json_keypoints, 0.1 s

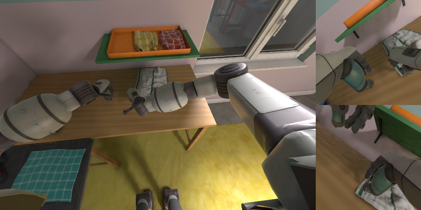R 686 123 58, 42 13 -90, 87 24 44, 16, tips 22 38 154, 30 75 154, 6 75 154. L 623 244 178, 18 0 -98, -98 0 -18, 24, tips 21 -36 153, 30 -80 155, 5 -80 155. Base. Head -6 54. Camera 113 -7 749, 58 -6 -81, -10 -100 0
{"right": {"points": [634.9, 107.8, 165.9, 669.9, 118.7, 50.2, 701.2, 127.3, 66.1], "thumb": [22.4, 38.5, 153.9], "index": [30.2, 75.1, 154.1], "middle": [6.2, 74.9, 154.3]}, "left": {"points": [601.8, 244.9, 295.9, 601.6, 244.4, 173.8, 645.2, 244.5, 181.8], "thumb": [21.3, -35.7, 153.2], "index": [29.9, -80.5, 154.7], "middle": [5.3, -80.4, 154.7]}, "base": [0.0, 0.0, 0.000], "head": [-0.099, 0.951]}

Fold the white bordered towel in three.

{"right": {"points": [635.1, 99.1, 188.6, 663.9, 108.0, 70.9, 697.0, 116.7, 85.5], "thumb": [21.8, 39.4, 153.4], "index": [30.2, 76.1, 154.1], "middle": [6.2, 77.4, 154.3]}, "left": {"points": [603.9, 243.9, 291.3, 600.4, 243.5, 169.1, 646.1, 243.4, 176.6], "thumb": [21.3, -35.0, 153.3], "index": [29.9, -81.8, 154.7], "middle": [5.3, -80.8, 154.7]}, "base": [0.0, -0.1, 0.000], "head": [-0.097, 0.951]}
